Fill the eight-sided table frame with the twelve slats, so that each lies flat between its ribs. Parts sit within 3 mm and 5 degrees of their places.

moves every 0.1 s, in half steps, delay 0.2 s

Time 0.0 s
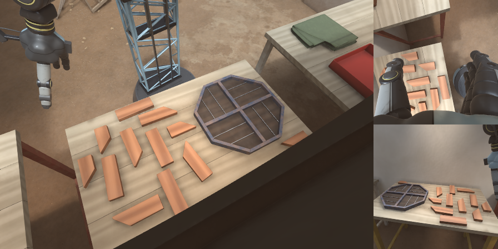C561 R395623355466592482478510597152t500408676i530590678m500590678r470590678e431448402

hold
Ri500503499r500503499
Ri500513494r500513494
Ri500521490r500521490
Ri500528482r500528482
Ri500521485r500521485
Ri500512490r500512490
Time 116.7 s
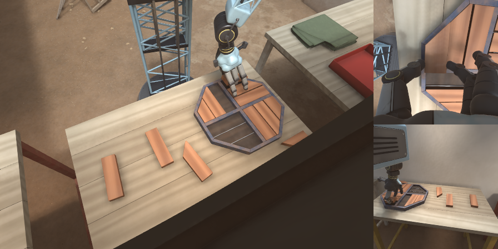C561 R554679413523597507547495412049t500463675i530595676m500535678r470596676e571500408

R502506500
R500508500
R500510500
R500512500
R502514500
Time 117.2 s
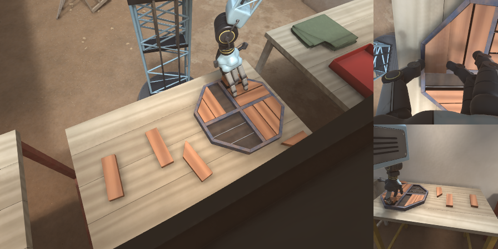C561 R554680413523597507547495412049t500463675i530595676m500535678r470596676e571502408

R502512502
R500510502
R500508502
hold
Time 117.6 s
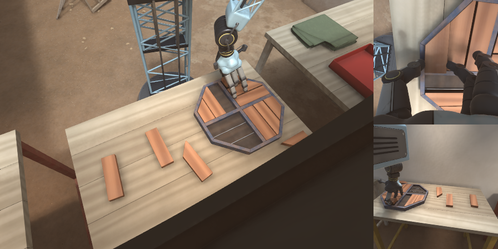C561 R555683413523597507547495412049t500463675i530595676m500535678r470596676e572505408

R500502500
hold
hold
R500500500
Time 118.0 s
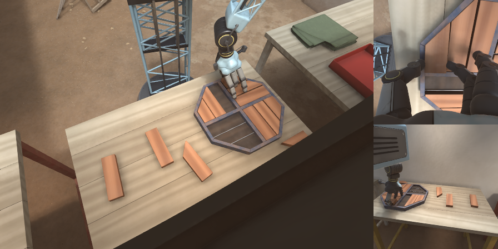C561 R555684413523597507546495412049t500463675i530595676m500535678r470596676e573506408

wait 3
R498500500t500520495m500469490r500499500
Rt500507499m500489498
Rt500499500m500500501r500501500
Rm500501500r500501500
R500500500t500499500
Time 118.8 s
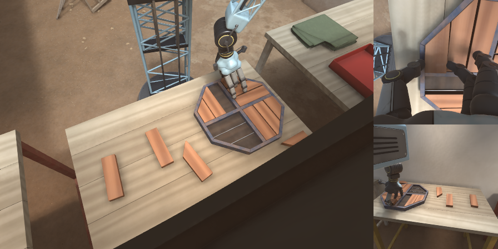C561 R554684413523597507546495412051t500462676i530595676m500537678r470595676e573506407

Rt500499500m500499499
Rt500496500m500501499
Rt500495500m500502499
Rt500495500m500503500
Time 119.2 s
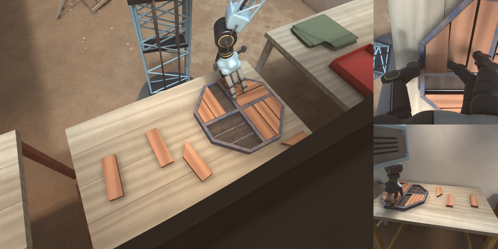C561 R555684413523597507547495412054t500461675i530595676m500539678r470596676e572506407

Rt500497500i500512494m500502500r500512494
R498496498t500499500i500517491r500520488
R496478492500502498500i500517490r500520487
R492460482500506498500i500516489r500515489
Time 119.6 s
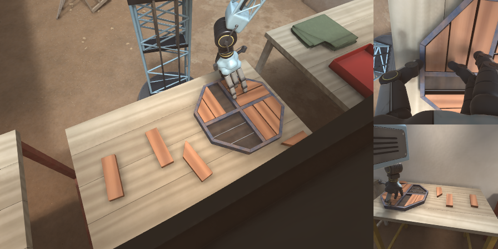C561 R554684413523597507547495412060t500457675i530604672m500541678r470606672e572506407

R479462454502518494500i500514489r500510492e447462455
R464478427504530492500t500498500i500511491m500502500r500508494e422478424
R458492409506536490500i500507494e406494406
R456496405506536488500r500503497e404498410
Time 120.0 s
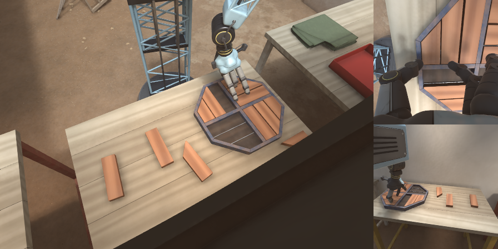C561 R551677404528596505536494407061t500457675i530621660m500541678r470622660e563499399

R458498407504536486500
R458498407502536488500r500502498
R458498407502536488500r500504496
R456498407500536488500e415506446
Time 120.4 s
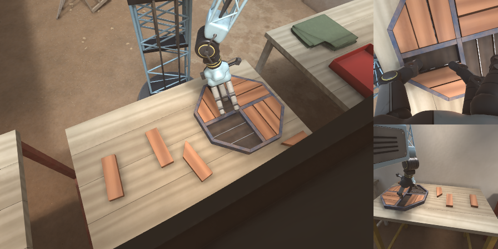C561 R543677385536593499510496401064t500456675i530624657m500542678r470621660e543499382

R456498409500538486500e423508454
R458498409500538486500i500501500
R460498409498536488500
R458498409496536488500
